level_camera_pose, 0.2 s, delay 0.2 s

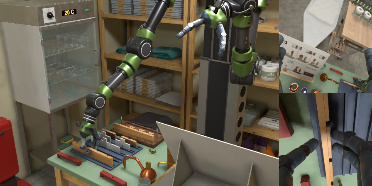R -243 793 1329, 5 100 7, 61 -8 79, 20, tips 0 -20 145, 12 18 147, -12 18 147. L 200 231 1060, -47 59 -66, -88 -28 38, 126, tips 0 75 145, 12 -74 147, -12 -74 147. Base. Camera 1626, -1 36 93, 100 2 0
R439698582505600507561492579020t500500500i500500500m500500500 L550558515453559434412472538126t500500500i500500500m500500500 B500500500

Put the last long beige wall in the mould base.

R439699582505600506561492579000t500506500i500492500m500492500
